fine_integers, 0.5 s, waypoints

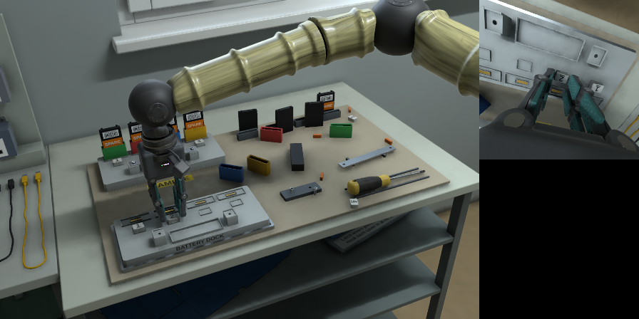R 781 131 65, 0 0 -100, 33 95 0, 28. Base. Camera 71 503 667, 66 -52 -54, -64 -76 -5
78081,13138,6549,5205,30962,14,2800,0,0,0

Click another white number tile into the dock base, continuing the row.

78621,2903,10933,4423,31052,19,3389,-13,0,-1
